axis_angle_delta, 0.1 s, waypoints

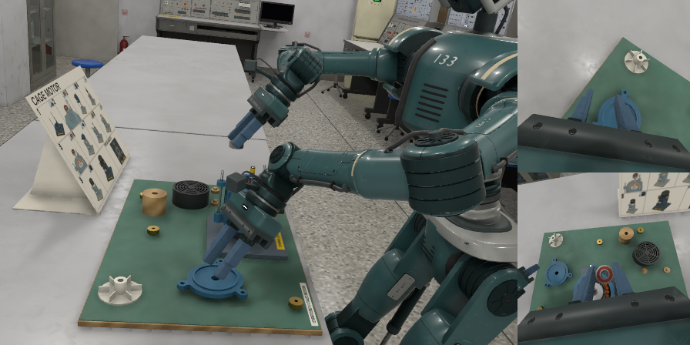R 480 -64 229, 61 8 -78, 14 -99 1, 31. L 518 225 95, 54 22 -81, 38 -93 0, 39. Base. Camera 571 962 540, -13 -93 -35, -99 10 11

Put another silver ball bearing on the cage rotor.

right position: -1.7 2.0 -0.1; rotation: -0.09 0.28 -0.96 0.6; gripper: 1.8
left position: 0.0 0.0 0.1
base: 0.0 -0.1 0.0
